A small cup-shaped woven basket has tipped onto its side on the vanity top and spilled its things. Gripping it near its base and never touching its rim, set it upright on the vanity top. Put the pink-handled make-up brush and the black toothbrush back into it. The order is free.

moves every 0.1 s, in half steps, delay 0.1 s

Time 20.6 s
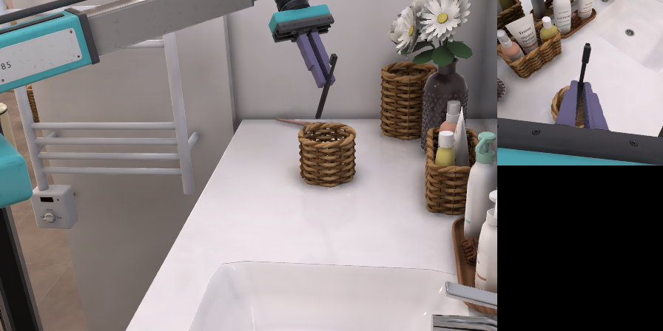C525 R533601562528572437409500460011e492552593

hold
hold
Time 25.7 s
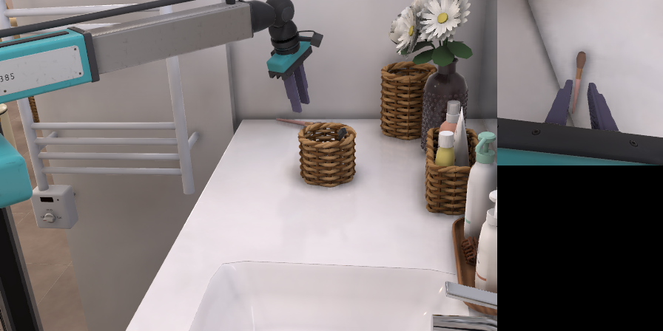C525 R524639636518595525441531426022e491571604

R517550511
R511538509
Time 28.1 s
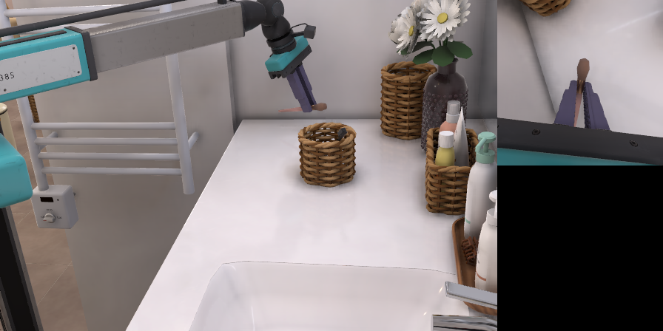C525 R529636627535594506442526423013e486571608

R508428415474504478500
R506430414473504480500
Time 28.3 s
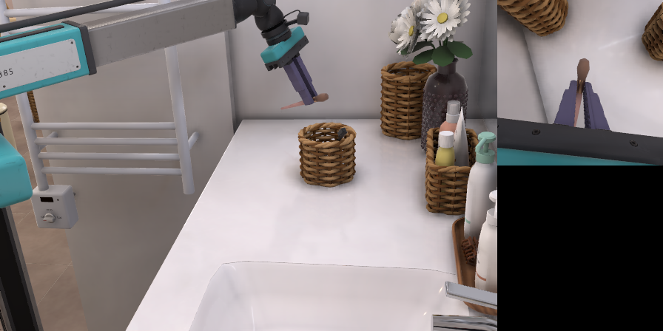C525 R530628619542591497443524421013e482566606

R506430414474504481500
R507432413475504480500
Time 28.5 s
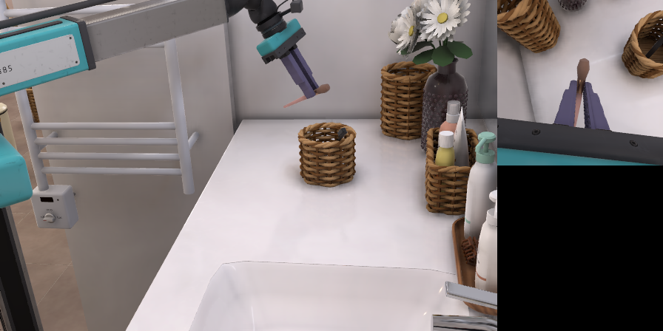C525 R530620609548587488444520420013e477562603

R507434410475504480500
R506436409475504480500
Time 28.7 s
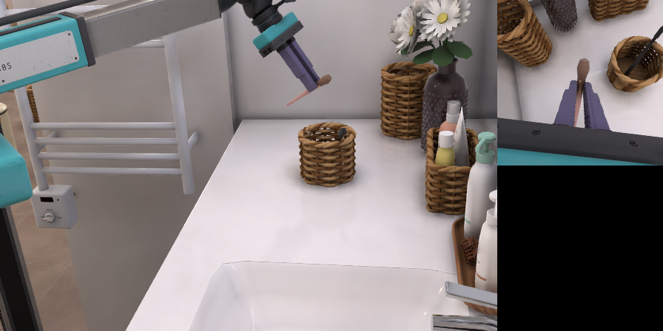C525 R531613600554581480444517419013e474558600

R506438409474506478500
R506440409472506477500
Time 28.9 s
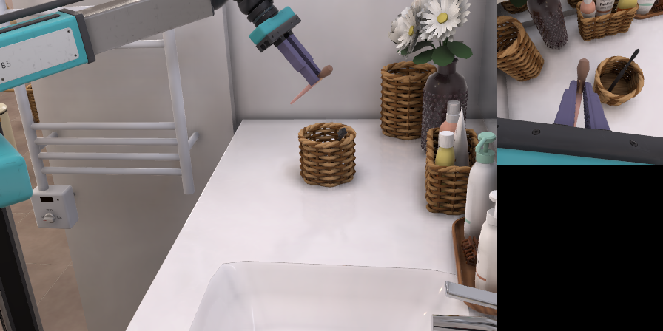C525 R531606590560575472444514418013e470556596

R506444411472504477500
R505452416472504477500
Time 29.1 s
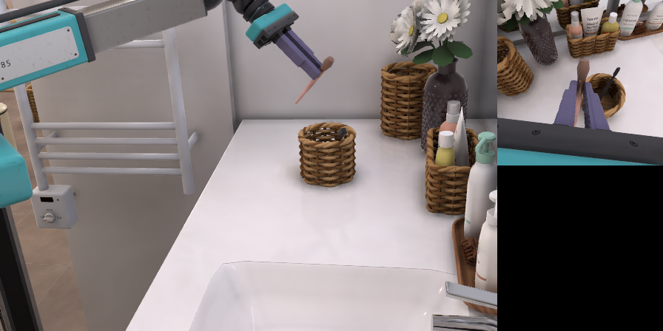C525 R532599580565566464444510418013e467555592

R504462423472504477500
R505474434472506477500
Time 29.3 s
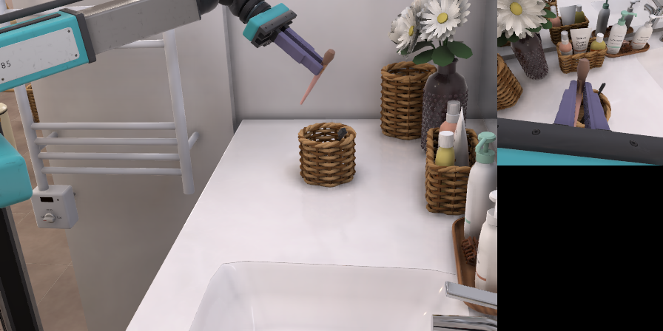C525 R532594571570557457444507418013e464556588

R505486444474506478500
R503504461478504482500
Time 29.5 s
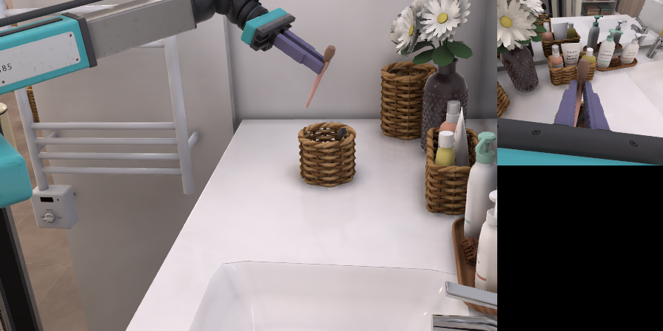C525 R532592565573546450442503418013e461560585

R502518476485502487500
R502514488
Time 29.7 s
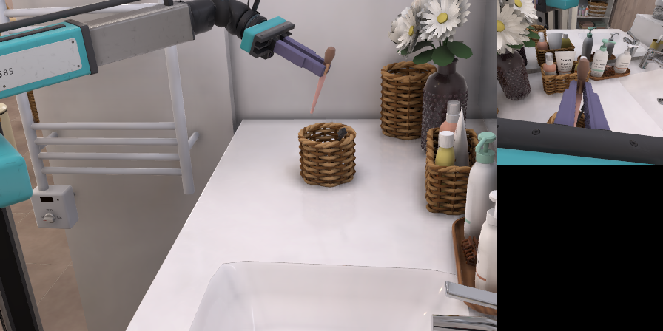C525 R533593561575538446442501419013e460566584

R500506497
hold
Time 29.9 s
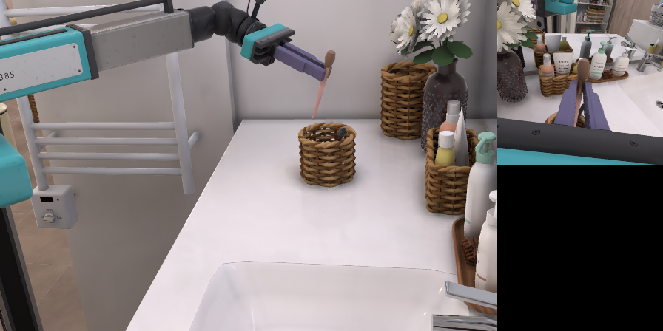C525 R533594560576535445441500419013e459570584

hold
R501522498
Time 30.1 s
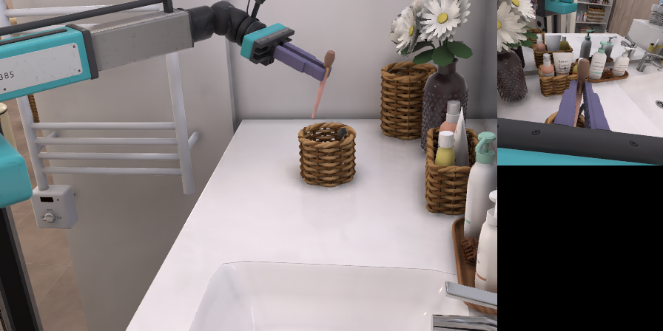C525 R533594560576536445441500419013e459570584

R501544498
R503560500
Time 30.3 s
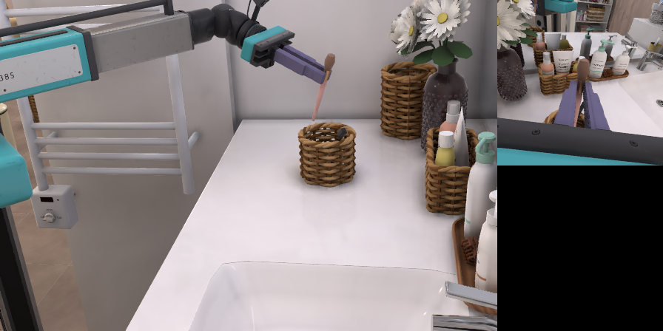C525 R533597560576536445441500419013e459571584

R502568501
R500570500
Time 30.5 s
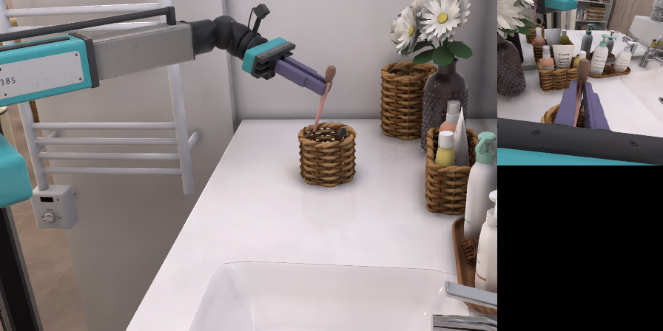C525 R533604560576536445441500419013e460576584

R500568500
R500556500
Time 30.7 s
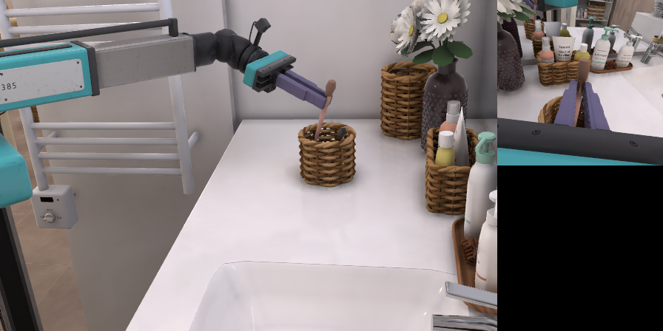C525 R533611560576536445441500419013e460583584

R500542500
R500532500
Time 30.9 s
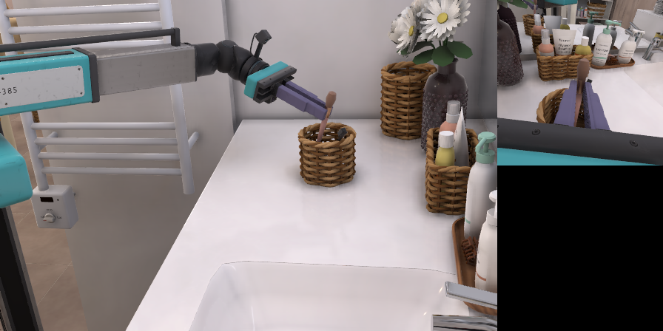C525 R533617560576535445441500419013e460588584

R500526500
R500522500
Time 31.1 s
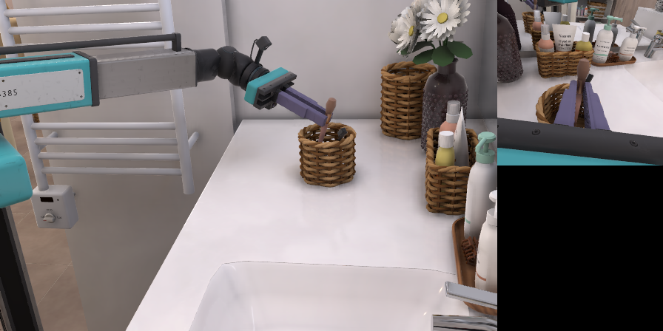C525 R533620560576536445441500419013e460591584

R500518500
R500510500
